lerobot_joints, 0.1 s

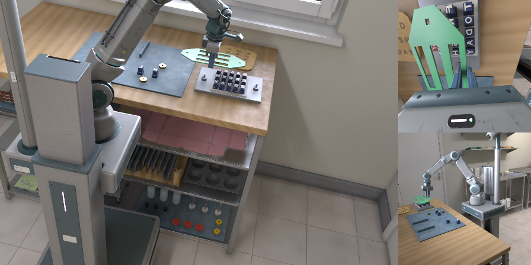R joints 59 27 23 102 -8 48 -123, 465 -325 120, 12 0 -99, -99 0 -12, 12. Torso joints 498. Base. Camera -948 -418 971, 76 5 -65, 17 -98 11
{"j1.pos": 58.7, "j2.pos": 27.3, "j3.pos": 23.4, "j4.pos": 101.9, "j5.pos": -8.0, "j6.pos": 47.6, "j7.pos": -122.8, "grip.pos": 11, "t1.pos": 498.4, "forward.pos": 0.0, "left.pos": 0.0, "turn_left.pos": 0.0}

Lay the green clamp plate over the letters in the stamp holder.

{"j1.pos": 62.1, "j2.pos": 31.0, "j3.pos": 22.1, "j4.pos": 96.3, "j5.pos": -9.0, "j6.pos": 50.7, "j7.pos": -127.6, "grip.pos": 0, "t1.pos": 498.4, "forward.pos": 0.0, "left.pos": 0.0, "turn_left.pos": 0.0}
